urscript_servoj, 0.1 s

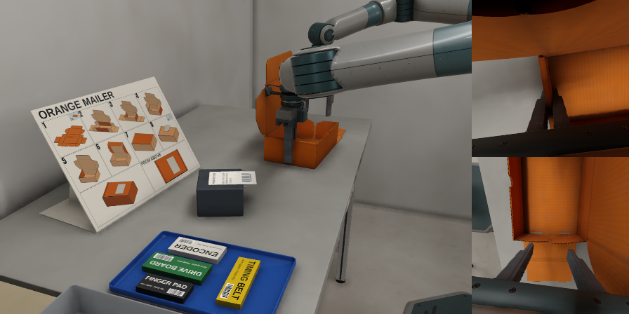R joints 94 28 -106 88 94 -76 -27, 663 -147 884, 0 0 -100, 100 -6 0, 73. L joints 79 26 -95 88 80 -80 67, 645 117 802, 0 0 -100, 7 -100 0, 9. Torso joints 689. Base. Camera 151 1242 1292, 48 -79 -37, -86 -52 -1
servoj([1.6484, 0.4863, -1.8580, 1.5395, 1.6447, -1.3180, -0.4770]) # right
rq_move(109) # right
servoj([1.3856, 0.4507, -1.6620, 1.5321, 1.4027, -1.3943, 1.1764]) # left
rq_move(236) # left
set_torso([0.689])
set_base([0.000, 0.000, 0.0000])

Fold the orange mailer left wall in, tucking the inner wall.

servoj([1.6592, 0.5314, -1.8659, 1.5422, 1.6523, -1.3195, -0.3039]) # right
rq_move(117) # right
servoj([1.3910, 0.4498, -1.6820, 1.5299, 1.4076, -1.3831, 1.1776]) # left
rq_move(240) # left
set_base([0.000, 0.000, 0.0004])
